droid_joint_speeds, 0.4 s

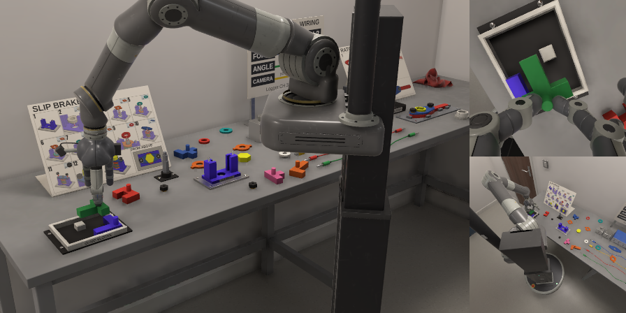R joints -41 61 -43 102 50 47 21, 619 68 903, 7 -1 -100, 34 -94 3, 10, tips 0 -19 176, 30 95 176, 0 15 178, -30 95 176. Torso joints 897. Base. Camera 34 1389 1582, 14 -92 -38, -99 -15 -1

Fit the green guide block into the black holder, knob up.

[0.04, 0.11, 0.07, -0.06, 0.09, -0.07, 0.03, 1.00, 0.000, 0.000, 0.000, 0.000, 0.000, 0.000, 0.000, 0.000, 0.000, 0.000, 0.000, 0.000, 0.000, 0.000, 0.000, 0.000]
